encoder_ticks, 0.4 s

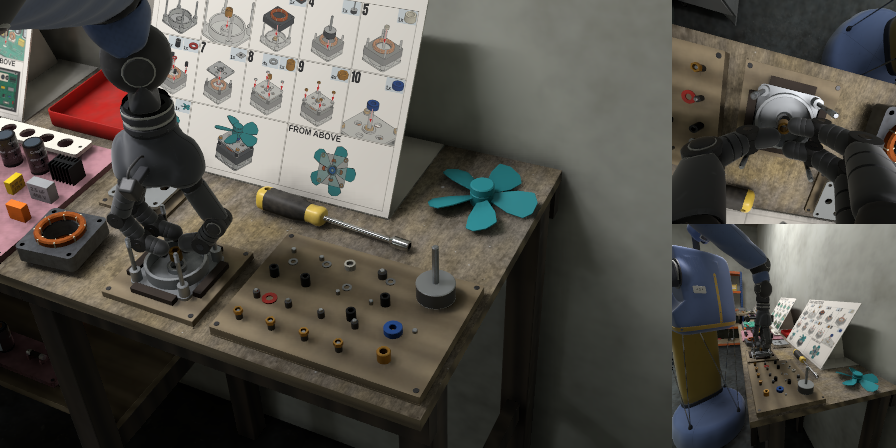R joints 114 17 -117 119 -63 12 31, 614 16 29, -1 0 -100, -92 38 1, 5, tips 0 -16 159, 15 14 161, -15 9 159. Torso joints 575. Camera 787 -917 766, 2 79 -62, 99 -9 -7
3347,2243,718,3397,1336,2181,2404,5,0,-16,159,15,14,161,-15,9,159,575

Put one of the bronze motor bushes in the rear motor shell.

3344,2244,717,3399,1337,2177,2405,0,0,-13,158,15,9,159,-15,8,159,575
